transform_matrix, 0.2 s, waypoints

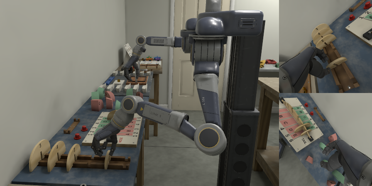R 413 -458 202, -24 -8 -97, 91 33 -26, 27, tips 15 26 125, 23 68 126, 7 68 126, -10 40 66, -21 39 60. L 453 225 50, -1 1 -100, -100 0 1, 26, tips 15 -27 124, 24 -67 125, 6 -67 125, -10 -40 66, -21 -39 60. Base. Camera 238 1115 553, 8 -96 -27, -100 -9 -1
right matrix: -0.340 0.909 -0.243 0.413 0.941 0.329 -0.084 -0.458 0.004 -0.257 -0.966 0.202; gripper: 0.027; thumb: 0.015 0.026 0.125; index: 0.023 0.068 0.126; middle: 0.007 0.068 0.126; ring: -0.010 0.040 0.066; little: -0.021 0.039 0.060
left matrix: 0.001 -1.000 -0.005 0.453 -1.000 -0.001 0.005 0.225 -0.005 0.005 -1.000 0.050; gripper: 0.026; thumb: 0.015 -0.027 0.124; index: 0.024 -0.067 0.125; middle: 0.006 -0.067 0.125; ring: -0.010 -0.040 0.066; little: -0.021 -0.039 0.060
base: 0.000 0.000 0.000

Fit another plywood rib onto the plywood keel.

right matrix: -0.344 0.906 -0.245 0.413 0.939 0.333 -0.086 -0.458 0.004 -0.260 -0.966 0.202; thumb: 0.014 0.026 0.125
left matrix: 0.001 -1.000 -0.005 0.453 -1.000 -0.001 0.005 0.226 -0.005 0.005 -1.000 0.020; thumb: 0.015 -0.026 0.124; index: 0.024 -0.068 0.125; ring: -0.010 -0.041 0.066
